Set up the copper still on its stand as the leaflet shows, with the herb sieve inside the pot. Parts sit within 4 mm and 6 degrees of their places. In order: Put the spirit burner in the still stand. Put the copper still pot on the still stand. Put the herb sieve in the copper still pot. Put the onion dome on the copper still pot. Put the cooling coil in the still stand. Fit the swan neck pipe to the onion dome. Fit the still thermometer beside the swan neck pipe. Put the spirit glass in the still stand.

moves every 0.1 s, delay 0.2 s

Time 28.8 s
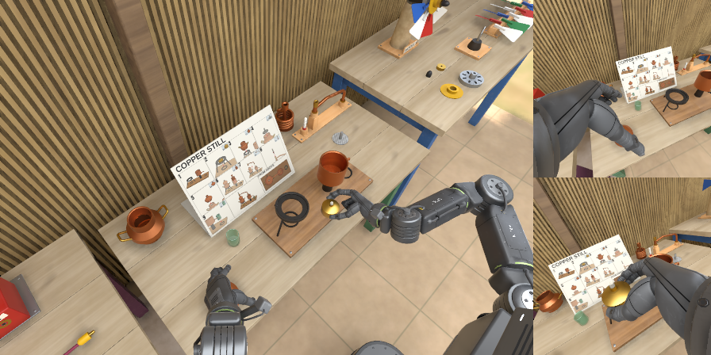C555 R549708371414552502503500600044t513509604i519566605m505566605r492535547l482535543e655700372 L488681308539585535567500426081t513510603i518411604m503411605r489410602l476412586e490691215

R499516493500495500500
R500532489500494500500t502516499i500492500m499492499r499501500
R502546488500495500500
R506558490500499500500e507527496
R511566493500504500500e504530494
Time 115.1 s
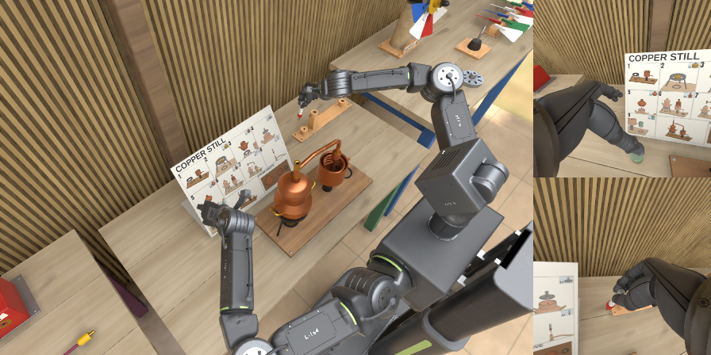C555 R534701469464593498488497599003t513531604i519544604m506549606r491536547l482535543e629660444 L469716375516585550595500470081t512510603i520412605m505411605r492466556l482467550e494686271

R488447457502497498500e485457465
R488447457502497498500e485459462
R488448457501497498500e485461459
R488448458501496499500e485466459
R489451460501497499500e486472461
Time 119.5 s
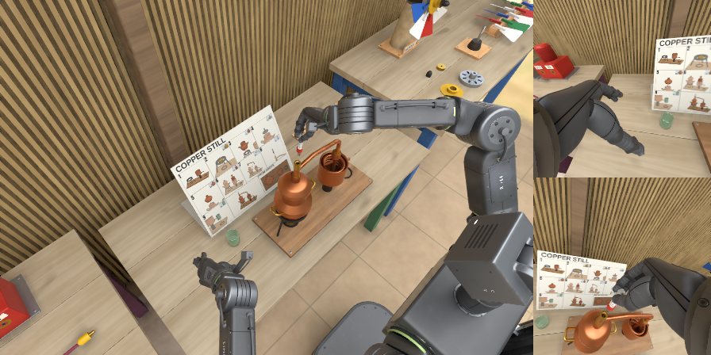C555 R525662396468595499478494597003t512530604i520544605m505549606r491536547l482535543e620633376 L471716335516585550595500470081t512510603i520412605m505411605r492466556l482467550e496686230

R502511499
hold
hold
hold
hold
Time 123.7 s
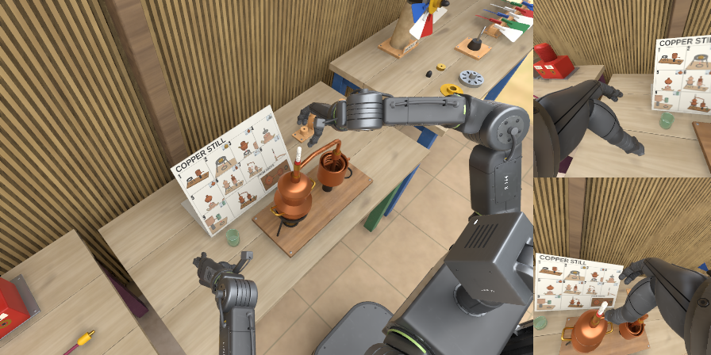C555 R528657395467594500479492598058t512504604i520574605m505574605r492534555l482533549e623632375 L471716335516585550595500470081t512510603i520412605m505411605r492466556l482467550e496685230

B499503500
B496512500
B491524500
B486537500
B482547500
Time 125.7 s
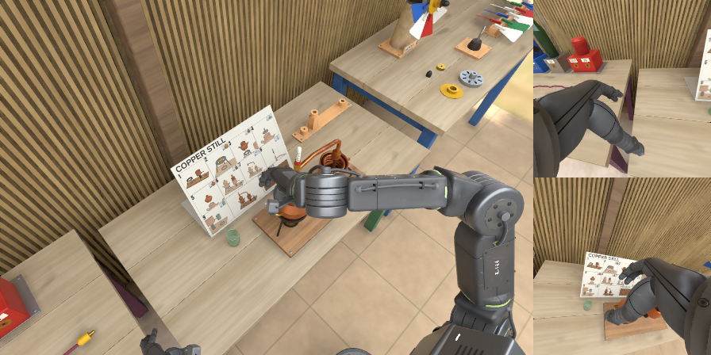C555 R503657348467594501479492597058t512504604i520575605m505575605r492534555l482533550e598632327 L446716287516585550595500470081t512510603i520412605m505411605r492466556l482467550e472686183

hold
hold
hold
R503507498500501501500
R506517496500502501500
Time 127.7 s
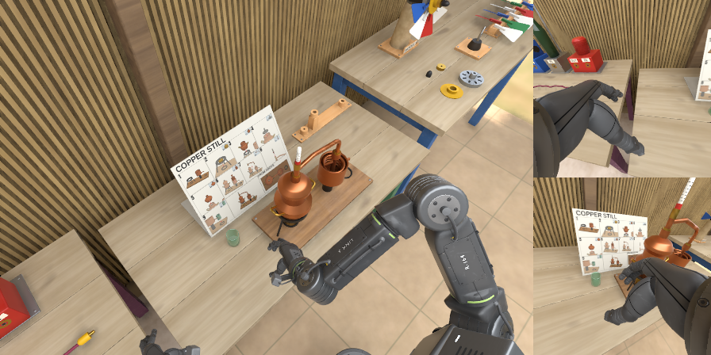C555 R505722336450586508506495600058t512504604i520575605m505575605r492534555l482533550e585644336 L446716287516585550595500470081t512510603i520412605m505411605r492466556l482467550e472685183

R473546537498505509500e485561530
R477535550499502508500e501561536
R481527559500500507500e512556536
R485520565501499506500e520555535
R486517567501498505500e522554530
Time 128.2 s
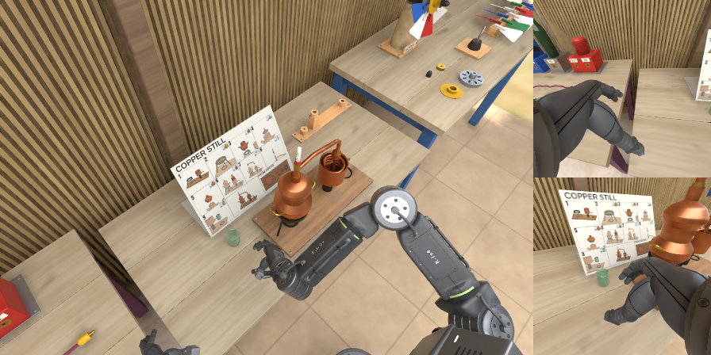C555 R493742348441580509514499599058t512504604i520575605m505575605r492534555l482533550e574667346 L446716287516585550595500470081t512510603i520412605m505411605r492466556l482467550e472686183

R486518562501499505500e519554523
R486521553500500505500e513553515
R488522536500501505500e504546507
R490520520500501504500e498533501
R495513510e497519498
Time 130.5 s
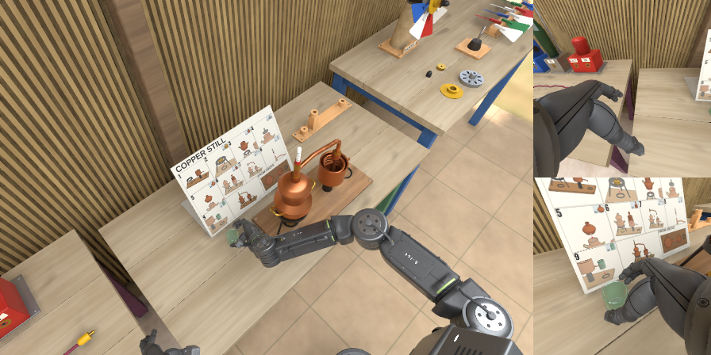C555 R475765377434575509514500599058t512504604i520575605m505575605r492534555l482533550e572708351 L446716287516585550595500470081t512510603i520412605m505411605r492466556l482467550e472686183

hold
hold
Rt500504500i500497500m500497500
Rt500506500i500494500m500495500
Rt500506500m500495500
Rt500505500i500495500m500495500
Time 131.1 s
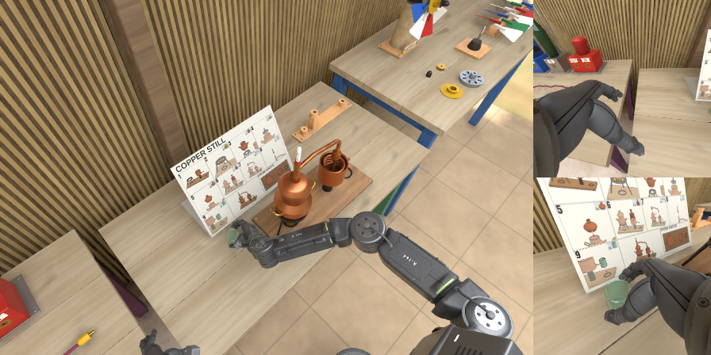C555 R474765377434574509514500599054t512506604i520573605m505573605r492534555l482533550e572709351 L446716287516585550595500470081t512510603i520412605m505411605r492466556l482467550e472686183

Rt500505500i500495500m500495500
Rt500504500i500495500m500495500
Rt500504500i500495500m500495500
Rt500499500i500498500m501500500
Rt500505500m500499500
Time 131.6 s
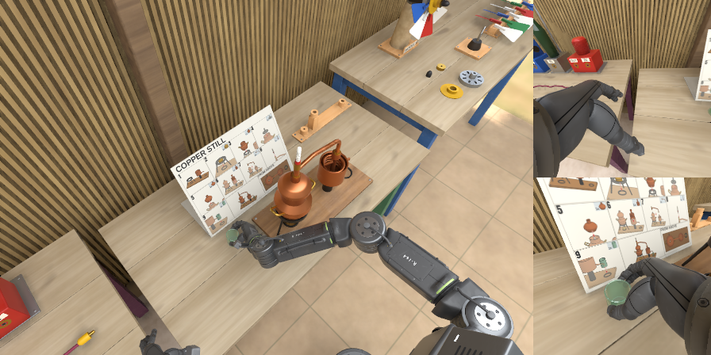C555 R474765377434574509514500599040t513512604i520564605m505565606r492534555l482533550e572709351 L446716287516585550595500470081t512510603i520412605m505411605r492466556l482467550e472686183

Rt501511499i500497500m500496499r500500498l500500498
Rt501515498i499495499m500494498l501500498
Rt501513498i499494499m500493498r500500497l501500498
Rt501514498i499492499m500492498l501500498
Rr500500498
Rr500500498l500500498
Rr500500498l500500498
hold
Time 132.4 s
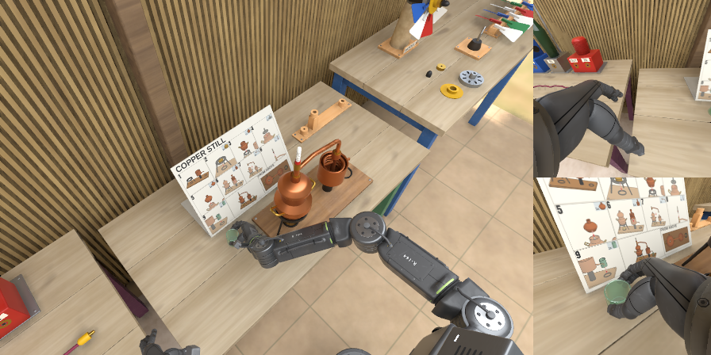C555 R474765377434574509514500599038t513514605i520564605m505564605r492534551l482533546e572709351 L446716287516585550595500470081t512510603i520412605m505411605r492466556l482467550e472686183

R501495500r500500498l500501498
R501487500
R504476499
R509465497500499500500t500514498r500501499l500501499
R522465493500498500500
R539473487500496500500e535479524
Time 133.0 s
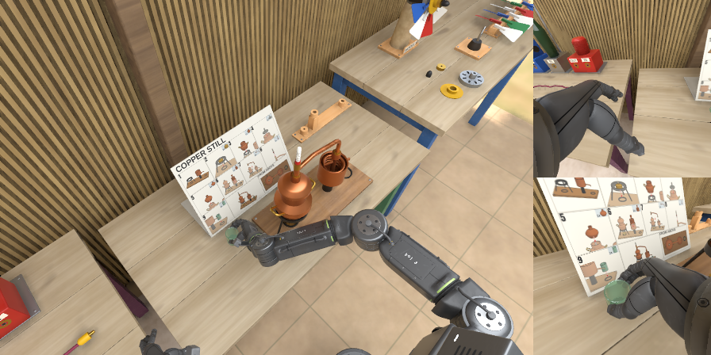C555 R475759376434574509514500599038t513513605i520564605m505564605r492534548l482534544e573706352 L446716287516585550595500470081t512510603i520412605m505411605r492466556l482467550e472686183

R554484481500495500500e549483528
R564493477500494500500r500501499e555486527
R567497475500493500500e556492523
R568498475500493500500e557493519
R568498476499494500500
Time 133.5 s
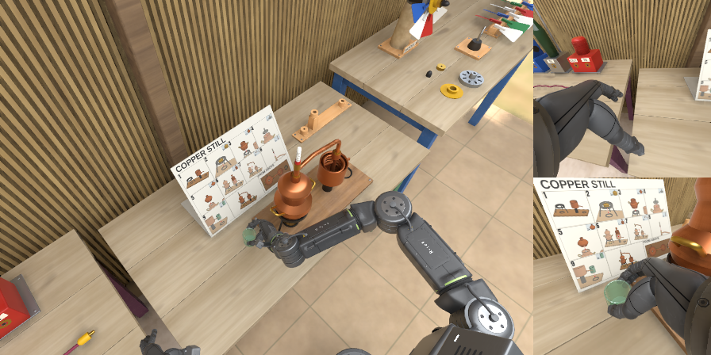C555 R494752369433574505507500600038t512513605i520564605m505564605r492535547l482535543e592699362 L446716287516585550595500470081t512510603i520412605m505411605r492466556l482467550e472686183

R569499477499494500500
R570499480e562499508
R571499485500497499500e564498504
R572499492500499499500e567497499
R572500501500502499500t502515498r499501499
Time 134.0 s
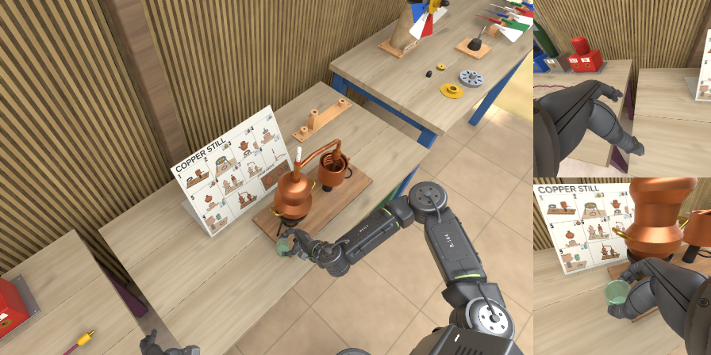C555 R522751360433574500500500600038t512513605i520564605m505564605r492535547l482535543e616698367 L446716287516585550595500470081t512510603i520412605m505411605r492466556l482467550e472686183

R570501512499505500500
R566502523499509500500
R560502534499512500500
R553502543500515500500
R547503550500516499500
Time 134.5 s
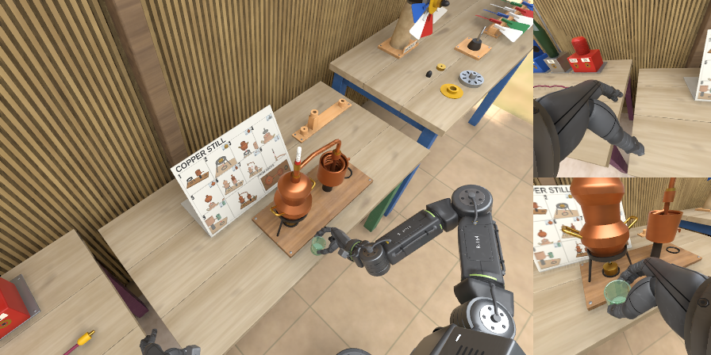C555 R549752365433574505508500600038t512514605i520564605m505564605r491536547l482535543e645699361 L446716287516585550595500470081t512510603i520412605m505411605r492466556l482467550e472685183

R542503555500517499500
R538503558500516500500
R536503560500515500500
R535502561501512500500
R535502561501509500500
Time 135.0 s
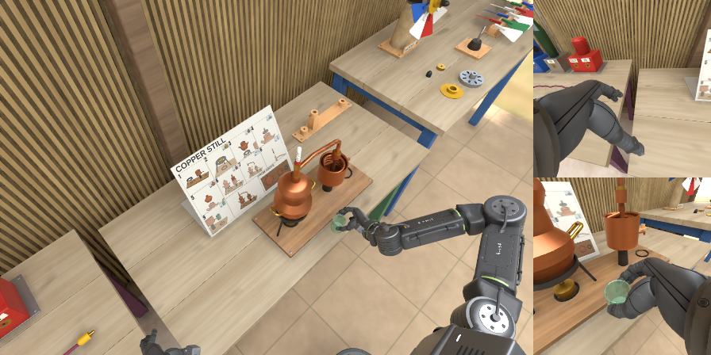C555 R566753387436574519529501596038t512514605i520564605m505564605r491536547l482535543e659699354 L446716287516585550595500470081t512510603i520412605m505411605r492466556l482467550e472685183

R535502561
R535503561501501500500
R535503562500496500500
R534503563500492500500
R533503564500489500500
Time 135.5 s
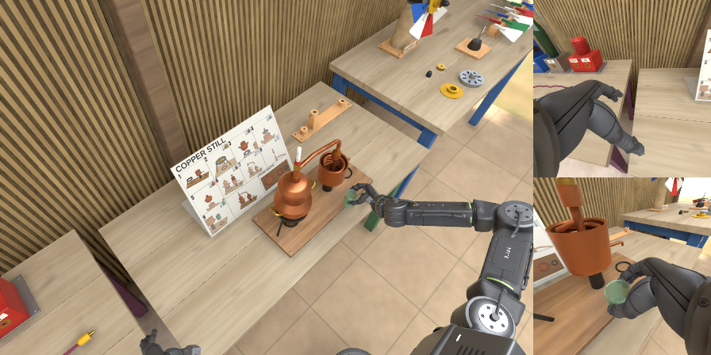C555 R581755413437574523535501594038t512514605i520564605m505564605r491536547l482535543e665699350 L446716287516585550595500470081t512510603i520412605m505411605r492466556l482467550e472685183

R533503563500486500500e488496509 Le501500501
R524502560501486500500
R511500556502488501500
R494498546503492501500
R480498533i500493499m500494499e462501521 Le500499500
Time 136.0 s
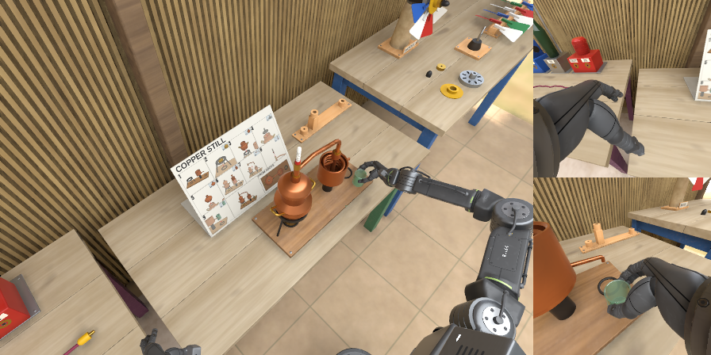C555 R592758436434575509517503598038t512514605i520564605m505564605r491536547l482535543e660697354 L447716287516585550595500470081t512510603i520412605m505411605r492466556l482467550e472685183

R473499521e468506516 Le500499500
R473501512e473508512
R478501506
R487501503
hold
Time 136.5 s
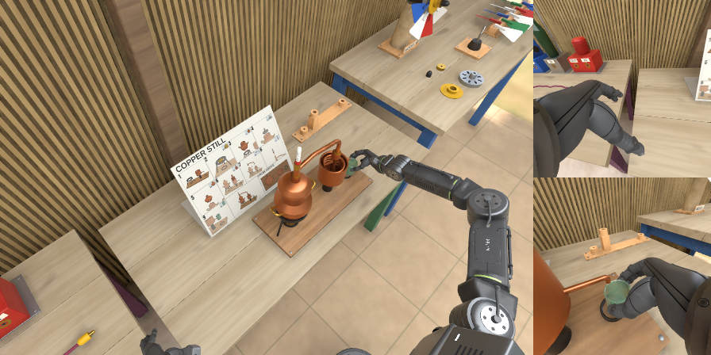C555 R584758446434574509514501599038t512514605i520564605m506565605r491536547l482535543e648699360 L446716287516585550595500470081t512510603i520412605m505411605r492466556l482467550e472685183

hold
hold
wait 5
R499498498
hold
hold
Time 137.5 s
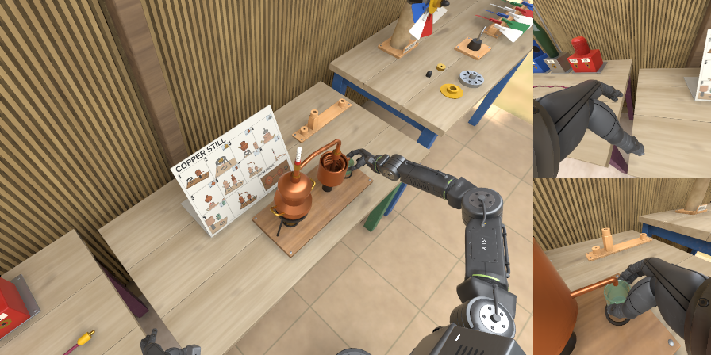C555 R582758447434574509514501599038t512514605i520564605m506565605r491536547l482535543e646699361 L446716287516585550595500470081t512510603i520412605m505411605r492466556l482467550e472685183

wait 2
R500500499
R500502499
R500504498499500501500
R500505498
R500506498
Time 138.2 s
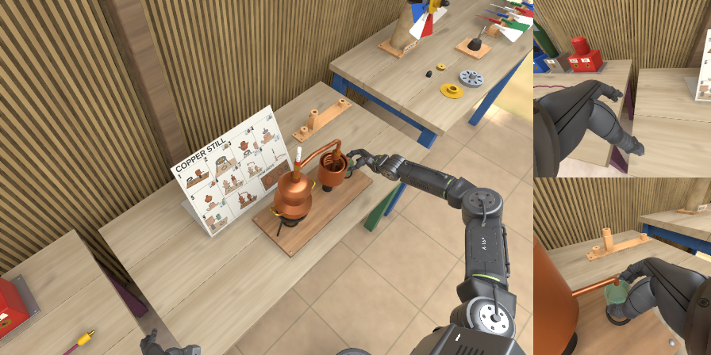C555 R582759447434574509514501599038t512514605i520564605m506565605r491536547l482535543e646699361 L446716287516585550595500470081t512510603i520412605m505411605r492466556l482467550e472685183

R500506499
R500505499
R500503499
hold
hold
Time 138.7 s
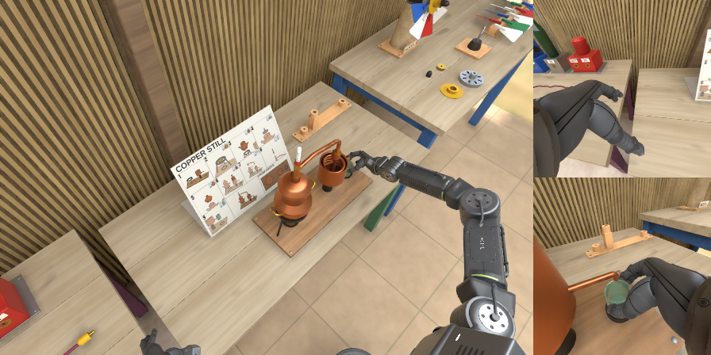C555 R582761446433574508514502599038t512514605i520564605m506565605r491536547l482535543e645700361 L446716287516585550595500470081t512510603i520412605m505411605r492466556l482467550e472685183

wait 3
R500500499
hold
hold
Rt501510498i499495499m499495499
Rt500503500i500499500m500499500
Rt500499500i500501500m500501500
R502500499t500499500i500501500m500502500
R508498497t500498500i500502500m500502500
R516496494t500498500i500502500m500502500
R528493491t500494500i500506500m500506500r500500501l500500501
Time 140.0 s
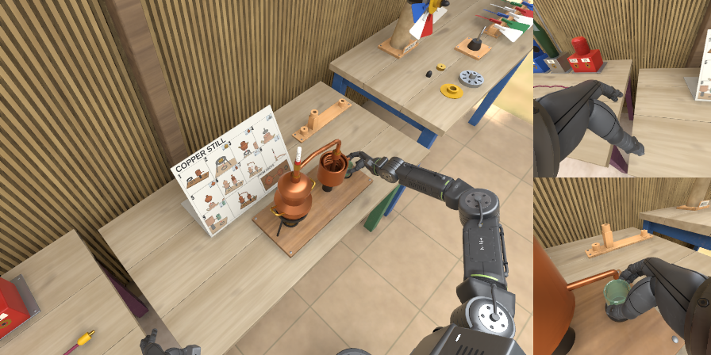C555 R582762446433574508514502599042t513511605i520566605m506567606r491536547l482535543e645700361 L446716287516585550595500470081t512510603i520412605m505411605r492466556l482467550e472685183

R539491488t500494500i500507500m500506500r500499503
R547484486r500498506l500499504
R550476484r500499503l500499503
R546466485r500500502l501498503
R541461486r500500502l501499503
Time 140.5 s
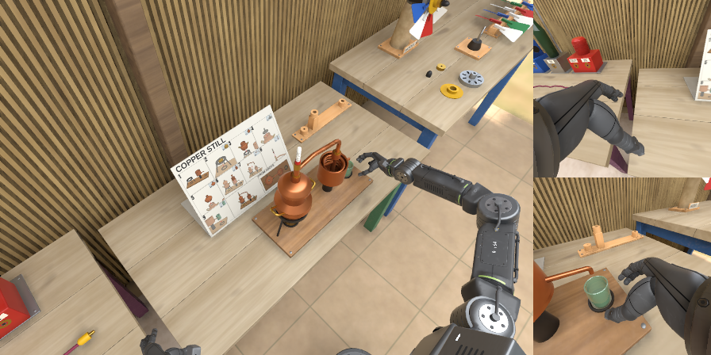C555 R595758443433574508514502599055t513505605i521573606m506573605r491534551l481534546e655699356 L446716287516585550595500470081t512510603i520412605m505411605r492466556l482467550e472685183

R531464489i499500500
R523472492t500501500r500500502
R513483495r500500502l500500501
hold
hold
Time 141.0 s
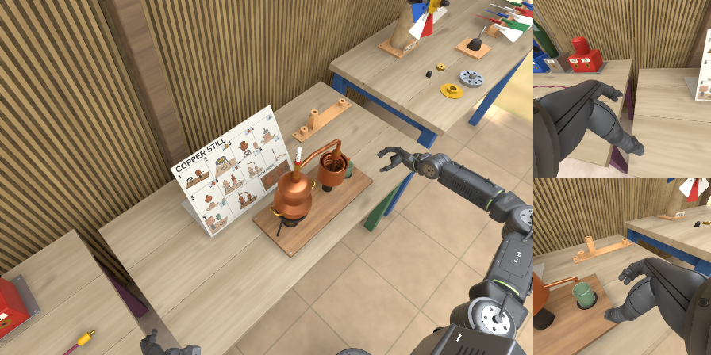C555 R610745438433574508514502599055t513505605i520573605m506573605r491534554l482533549e670698346 L446716287516585550595500470081t512510603i520412605m505411605r492466556l482467550e472685183

hold
hold
hold
hold
hold
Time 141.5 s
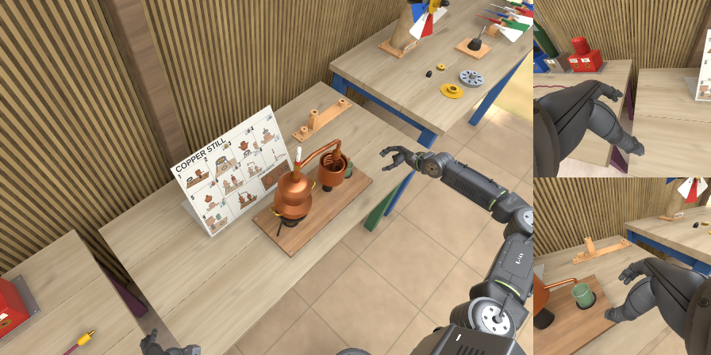C555 R610744438433574508514502599055t513506605i520573605m506573605r491534555l482533550e670698345 L446716287516585550595500470081t512510603i520412605m505411605r492466556l482467550e472685183

hold
hold
hold
hold
hold
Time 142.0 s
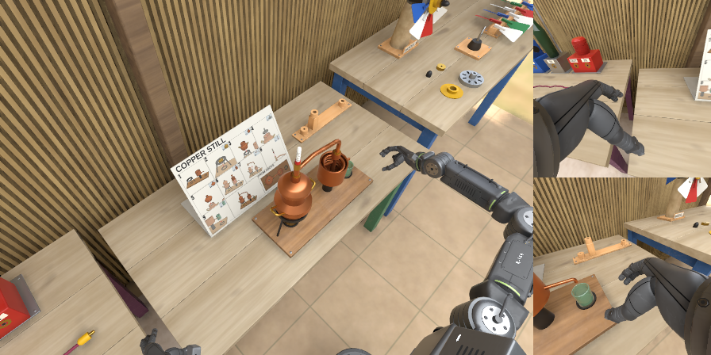C555 R610744438433574508514502599055t513506605i520573605m506573605r491534555l482533550e670698345 L446716287516585550595500470081t512510603i520412605m505411605r492466556l482467550e472685183

done
